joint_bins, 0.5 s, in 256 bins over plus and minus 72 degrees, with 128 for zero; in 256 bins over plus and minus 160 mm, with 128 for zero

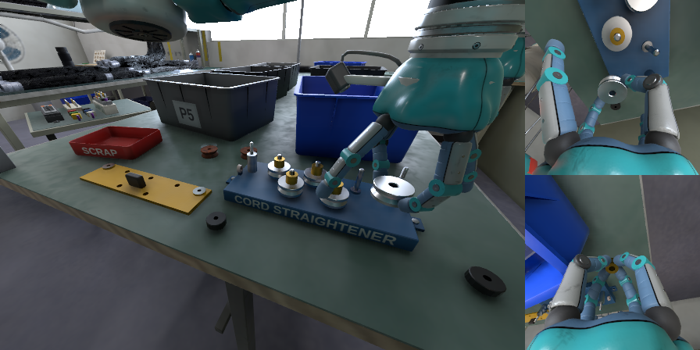R joints 88 34 -76 61 92 -86 -160, 586 -151 100, 0 1 -100, -91 -42 0, 10, tips 0 -12 122, 11 0 122, 0 12 123, -13 0 122. L joints 82 15 -68 93 -101 95 117, 379 -39 81, -1 -1 -100, 91 42 -1, 33, tips 0 24 122, 80 0 120, 0 -22 123, -80 0 120. Torso joints 360. Base. Head 22 32. Camera 161 33 211, 78 31 -54, 37 -93 0

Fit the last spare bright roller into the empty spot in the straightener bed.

128 128 128 128 128 128 128 0 128 128 128 128 128 128 128 128 128 128 128 128 131 133 128 112 132 125 73 36 128 128 128 126 128 128 128 128 128 130 128 129 128 128 128 128 128 128
